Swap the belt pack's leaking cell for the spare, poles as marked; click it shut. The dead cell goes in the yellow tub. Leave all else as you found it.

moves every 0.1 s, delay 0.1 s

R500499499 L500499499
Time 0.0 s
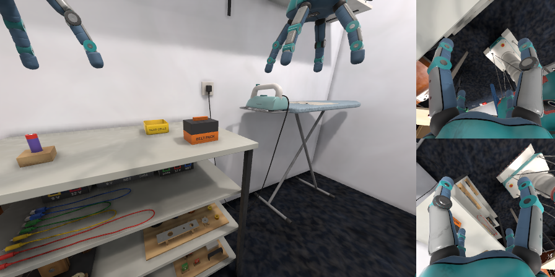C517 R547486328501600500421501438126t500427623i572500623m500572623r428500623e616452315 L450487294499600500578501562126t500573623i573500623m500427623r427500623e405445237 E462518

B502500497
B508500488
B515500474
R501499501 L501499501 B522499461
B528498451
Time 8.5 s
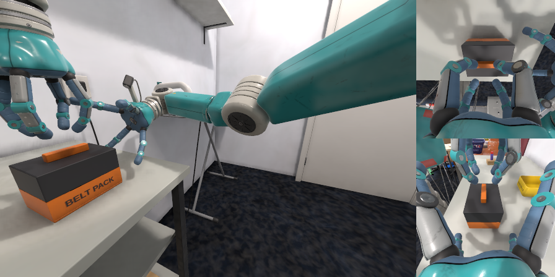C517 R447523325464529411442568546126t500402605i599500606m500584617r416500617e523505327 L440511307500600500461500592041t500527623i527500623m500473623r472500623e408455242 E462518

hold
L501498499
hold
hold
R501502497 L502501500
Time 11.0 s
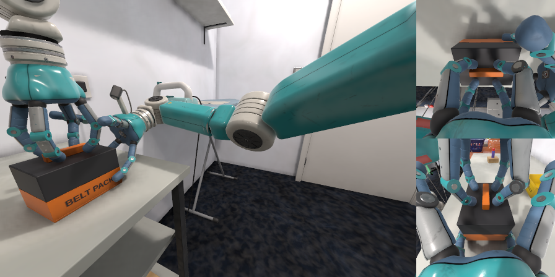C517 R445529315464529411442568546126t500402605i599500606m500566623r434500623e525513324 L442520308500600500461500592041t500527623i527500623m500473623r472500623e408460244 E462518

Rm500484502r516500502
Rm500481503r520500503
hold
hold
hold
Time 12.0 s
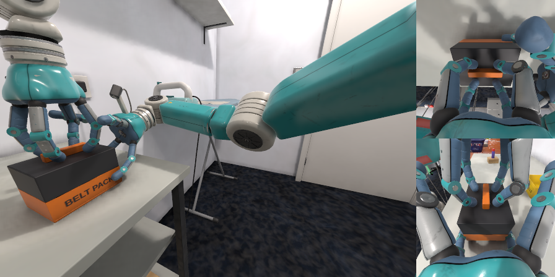C517 R445529315464529411442568546126t500402605i599500606m500565623r435500623e525513324 L442520308500600500461500592041t500527623i527500623m500473623r472500623e408460244 E462518

R500501500 Lt500489500i488500500m500512500r511500500
R500501499 L501499499t500489500i488500500m500512500r512500500
R501502499 Lt500495499i495500498m500505498r505500498
R501502499 Lt500489493i482500489m500517490r517500490
R501503499 Lt500478485i469500477m500529478r529500478
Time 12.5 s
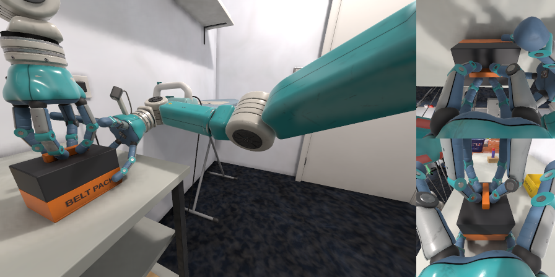C517 R445530315464529411442568546126t500402605i599500606m500565623r435500623e525513324 L442520308500600500461500592021t500518623i518500623m500484622r483500622e408460244 E462518

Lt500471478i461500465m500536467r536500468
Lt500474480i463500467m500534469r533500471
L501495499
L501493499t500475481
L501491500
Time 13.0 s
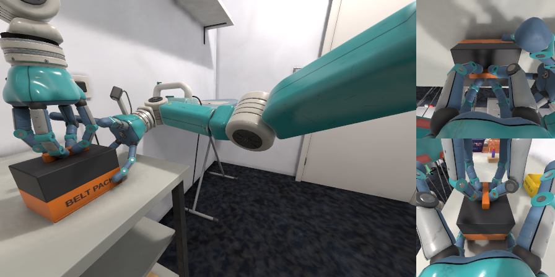C517 R445530315464529411442568546126t500402605i599500606m500564624r435500623e525513324 L442521308500600499461501592014t500515620i516500621m500487620r487500619e408460244 E462518

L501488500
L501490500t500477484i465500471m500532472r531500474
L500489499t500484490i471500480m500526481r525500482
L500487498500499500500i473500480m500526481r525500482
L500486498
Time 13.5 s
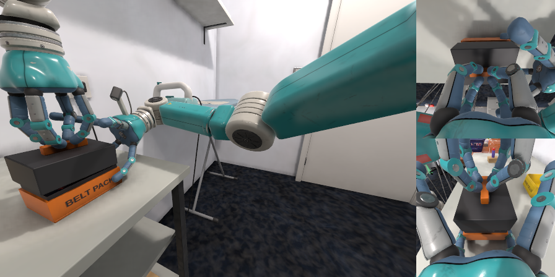C517 R445530315464529411442567546126t500402605i599500606m500564624r435500623e525513324 L442516308500600500461500592013t500513619i515500621m500486621r487500620e408458243 E462518

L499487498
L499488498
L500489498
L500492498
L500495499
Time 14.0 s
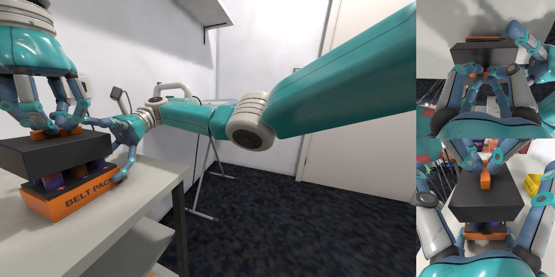C517 R445530315464529411442567546126t500402605i599500606m500564624r435500623e525513324 L442510307500600500460500592013t500513619i515500621m500487621r487500620e408455242 E462518

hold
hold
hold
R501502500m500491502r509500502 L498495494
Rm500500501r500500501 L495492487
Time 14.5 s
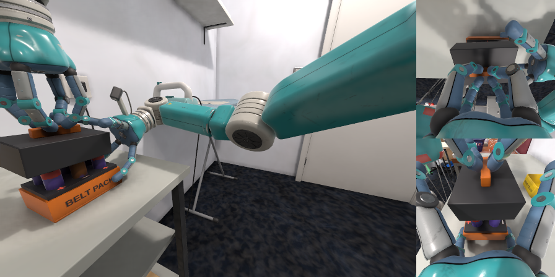C517 R445530315464529411442567546126t500402605i599500606m500564624r435500623e525513324 L442509307500600500460500592013t500513619i515500621m500487621r487500620e408454242 E462518

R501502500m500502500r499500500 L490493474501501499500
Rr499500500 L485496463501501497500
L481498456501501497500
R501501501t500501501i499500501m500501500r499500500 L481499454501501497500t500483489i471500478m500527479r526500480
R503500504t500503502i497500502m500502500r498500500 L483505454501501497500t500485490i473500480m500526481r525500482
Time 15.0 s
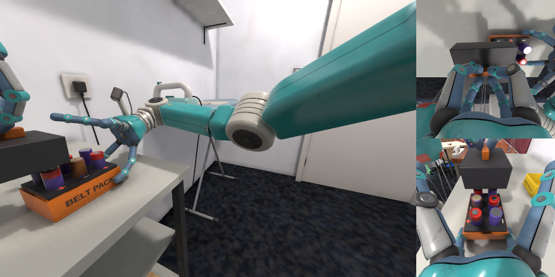C517 R445530316464529411442568546126t500402605i599500606m500567623r432500623e525513324 L434507290503600502462499592013t500513619i515500621m500487621r487500620e395452229 E462518

R504498508 L484512458501500497500
R507494516t500502502 L488525469501500498500
R510490522t500502502i499500501m500501500 L494535482
R510489522t500509508i491500507m500503500r497500500 L498536492
R508489517t500515511i485500511 L500530498
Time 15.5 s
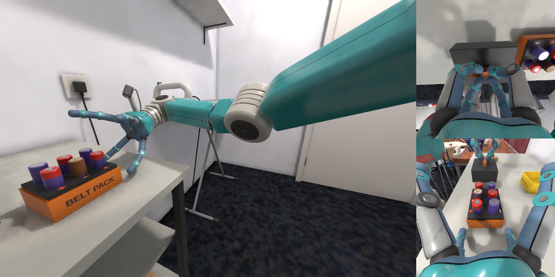C517 R448528324464529411443568546126t500406608i595500609m500570623r430500623e524509326 L427520273506600504462499593013t500513619i515500621m500487621r487500620e382457212 E462518

R505490510t500516512i483500512m500502500 L501520499
R503493506t500513508i486500509 L501511499
R502496502t500509505i490500505 L500504499
Ri493500503
hold
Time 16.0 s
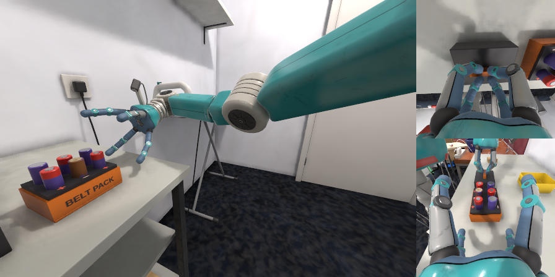C517 R450525328464529411442568546126t500425622i576500622m500572623r427500623e523504328 L427528273506600504462499593013t500513619i515500621m500487621r487500620e381463213 E462518

L501499500
Rt500501500
hold
hold
R500500499 Lt500483490i471500478m500527479r526500480
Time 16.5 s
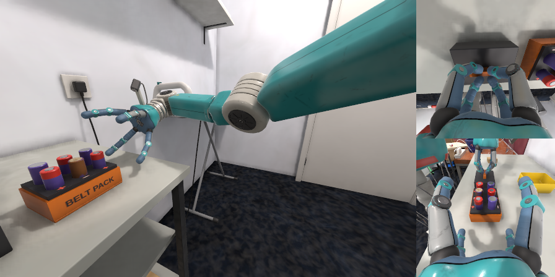C517 R450525328464529411443568546126t500427623i574500623m500572623r427500623e523504328 L427528273506600504462499593013t500513619i515500621m500487621r487500620e381463213 E462518

Lt500485491i473500480m500526481r525500482
Lt500483489i471500478m500527479r526500480
Lt500485490i473500480m500526481r525500482
hold
E508500
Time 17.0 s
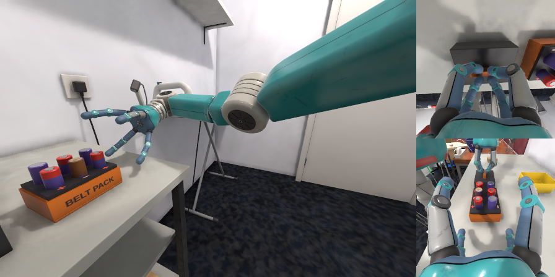C517 R450526328464529411442568546126t500428623i573500623m500572623r427500623e523504328 L427528273506600504462499593013t500513619i515500621m500487621r487500620e381463213 E462518

E532500
E565500
E596501
E616501
E620501
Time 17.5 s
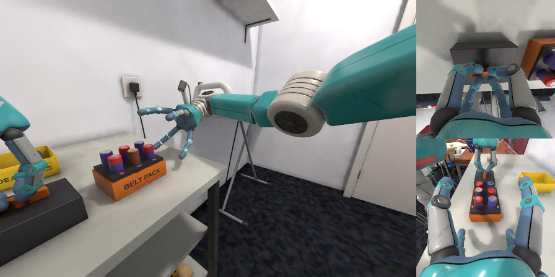C518 R481526339440529425458568560126t500428623i573500623m500572623r427500623e551504318 L444528293507600502490499599013t500513619i515500621m500487621r487500620e383463248 E478518

E606501
E576500
L500499499
hold
hold
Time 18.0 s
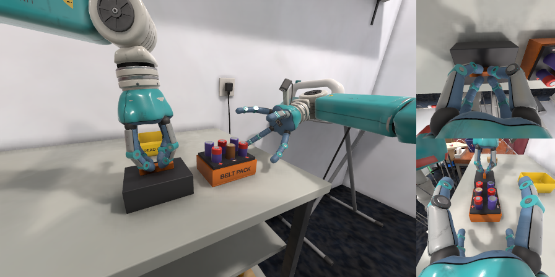C518 R532526337414529459489568573126t500428623i573500623m500572623r427500623e586504287 L479528312507600499535499594013t500513619i515500621m500487621r487500620e404463298 E504518

hold
hold
hold
hold
Lt500487492i475500483m500523483r522500484
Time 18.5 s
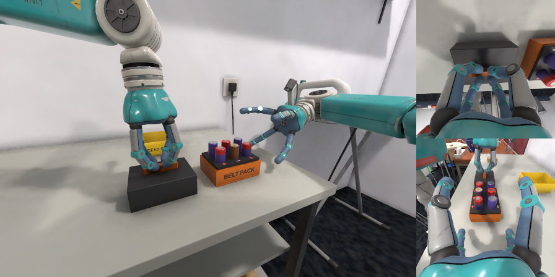C518 R534526336413529460489568573126t500428623i573500623m500572623r427500623e587504286 L480528312507600499536499593013t500513619i515500621m500487621r487500620e405463299 E505518

L500498499t500497498i488500493m500510493r510500494
Lt500508502i504500500m500494500r494500501
Lt500512504i511500502m500488503r487500503
Lt500514504i512500502m500486503r485500503
L500497499t500508502i510500502r489500502
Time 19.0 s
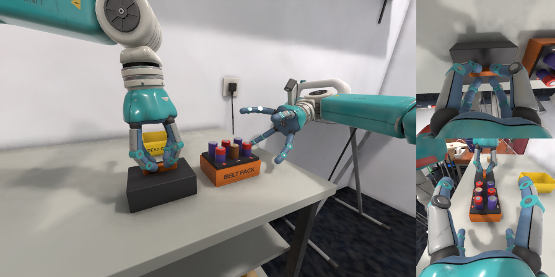C518 R533526336413529460489568573126t500428623i573500623m500572623r427500623e587504286 L480528312507600499536499593027t500521622i520500622m500480622r481500622e405463299 E505518

L500491500t500503501i504500501m500496501r496500501
L499484499
L492473497t500499500
L482467494i499500500
R500498499 L466476490500501501500e470483482
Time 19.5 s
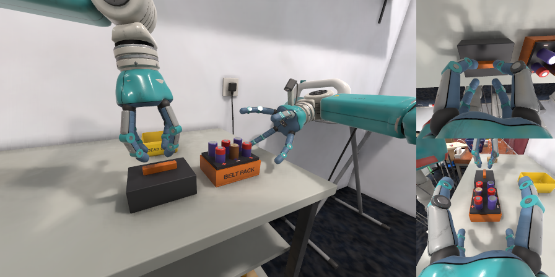C518 R533526336413529460489568573126t500428623i573500623m500572623r427500623e587504286 L477520311507600499536499593039t500526623i526500623m500474623r474500623e403460298 E505518

L454491486
L448498484500500502500
L449498484
L449498484
L448499484500500501500
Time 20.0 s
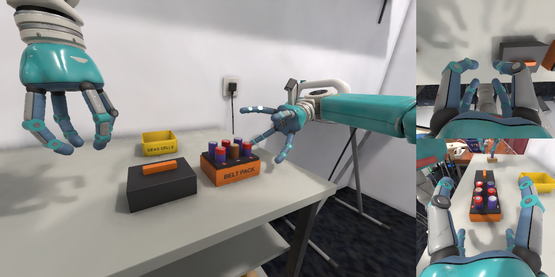C518 R534525336413529460489568573126t500428623i573500623m500572623r427500623e587504286 L452516304505600499536499593038t500526623i526500623m500474623r474500623e383454284 E505518

L449499485500500502500
L450498485500500502500
L449498485
L448498485501500502500
L449498485
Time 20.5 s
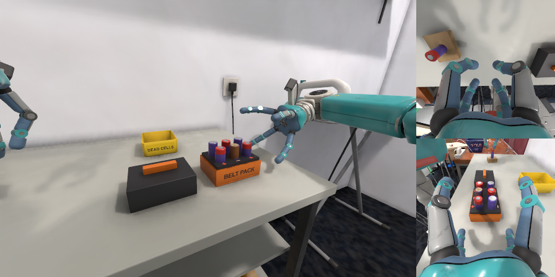C518 R534525336413529460489568573126t500428623i573500623m500572623r427500623e587504286 L423516296503600499536500593038t500526623i526500623m500474623r474500623e364452258 E505518

L452498486
L459499488500500501500
L468499491
L478498494501500501500
L487498496
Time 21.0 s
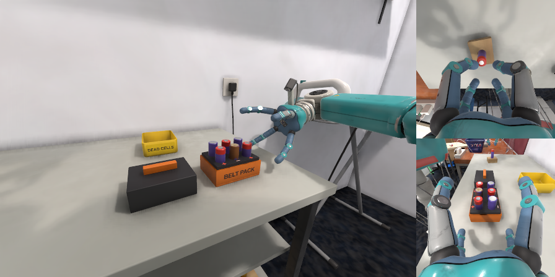C518 R534525336413529460489568573126t500428623i573500623m500572623r427500623e587504286 L401516290501600500536500593038t500526623i526500623m500474623r474500623e359449233 E505518

L494499497500500501500
hold
hold
hold
L501501500
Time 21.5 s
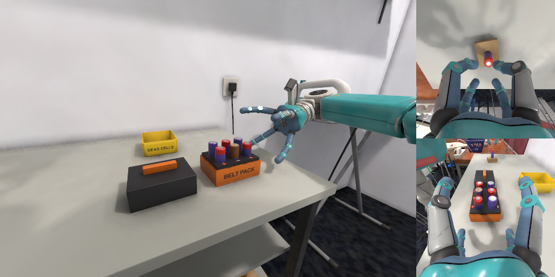C518 R534525336413529460489568573126t500428623i573500623m500572623r427500623e587504286 L399516289500600500536500593038t500526623i526500623m500474623r474500623e359448229 E505518

L502505501
L502511502
L502514502
L502514501
L501512499
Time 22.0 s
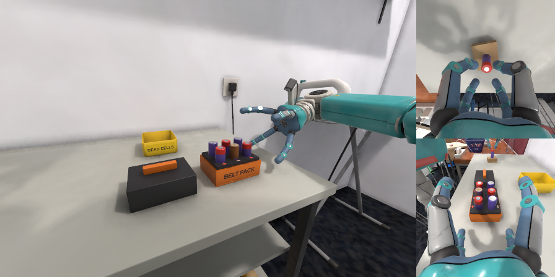C518 R534525336413529460489568573126t500428623i573500623m500572623r427500623e587504286 L400521290500600500536500593038t500526623i526500623m500474623r474500623e358449232 E505518

L500508499
L500504499
hold
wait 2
Rt500509500i490500500m500492500r509500500 Lt500492500i492500500m500509500r509500500
R500498499t500513500i487500500m500488500r513500500 Lt500495499i495500498m500506498r505500498
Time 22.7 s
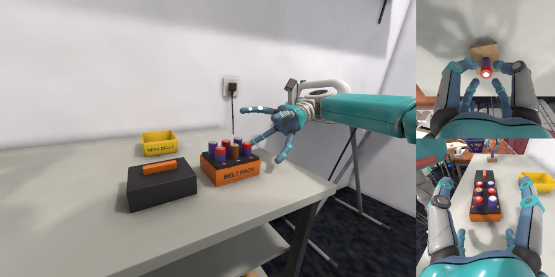C518 R534525336413529460489568573126t500428623i573500623m500572623r427500623e587504286 L400525290500600500536500593038t500526623i526500623m500474623r474500623e358450234 E505518

Rt500512500i488500500m500489500r512500500 Lt500485493i479500490m500522490r521500490
R500498499t500508500i489500500m500490500r511500500 Lt500495500i495500500m500505500r505500500
Rt500506500i488500500m500489500r512500500 Lt500498501i500500502m500501502r500500502
R500498499t500505500i488500500m500489500r512500500 Lt500497499i494500498m500506498r506500498
R499496498497502500500t500505500i488500500m500489500r511500500 Lt500484489i476500483m500525482r525500483
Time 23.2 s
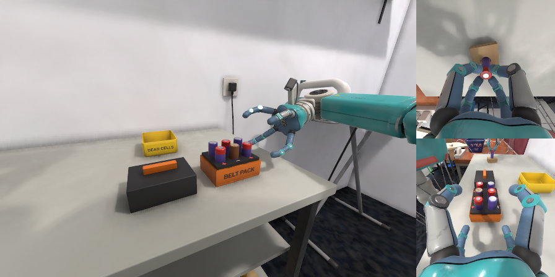C518 R534525336413529460489568573101t500443623i556500623m500557624r445500623e587504286 L400524290500600500536500593019t500517622i517500622m500484622r483500622e358449234 E505518

R499493496494504500500t500506500i488500500m500489500r512500500 L500498499t500474479i464500467m500536466r536500467
R498487492488506501500t500507500i488500500m500489500r512500500 L500492499m500535468
R497481489483509502500t500508500i488500500m500489500r512500500 L500483500i467500471m500534470r534500470
R497477488480510502500t500509500i488500500m500488500r512500500 L503470501t500476482m500533471r533500471
R497476488480511502500t500509500i488500500m500487500r512500500 L508461502500500498500
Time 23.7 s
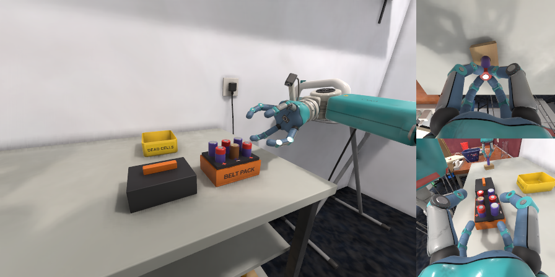C518 R532520334409522464495579561075t500452623i539500623m500541624r462500623e592510282 L400521290500600500536500593014t500514620i514500619m500487620r486500620e358449233 E505518

R496476488479511502500t500512500i495500500m500488500r506500500 L521466506499500491500
R496477487479511502500t500512500i495500500m500494500r506500500 L534477511498500483500
R496477487479512502500t500512500i496500500m500495500e513518481 L542485515498500479500
R496477488479512502500t500503499i492500498m500492498r508500498 L544489515498499479500
R496477487479511502500t500513495i477500491m500477490r522500491 L545490514499499479500
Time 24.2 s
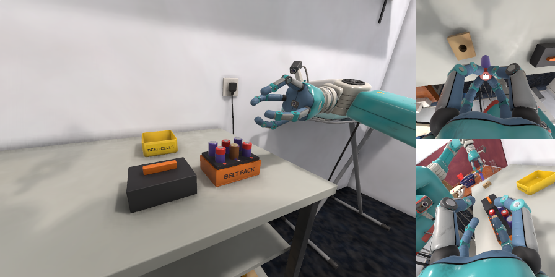C518 R530507328402508480502596527046t500469623i528500623m500528624r473500623e601520272 L414507295521598498536494593014t500514620i514500619m500487620r486500620e359449237 E505518

R496476487479511502500t500503499i497500499m500497499r503500499 L545491514499500478500
R496477488479511502500t500511497i489500495m500489495r512500495 L545490515498500478500e506502524
R496478488480510502500t500498502i511500504m500512504r489500504 L545490515498499479500
R496481490483509502500t500498502 L545490515499499480500
R497484491487507501500m500511504r489500504 L545492514499499479500
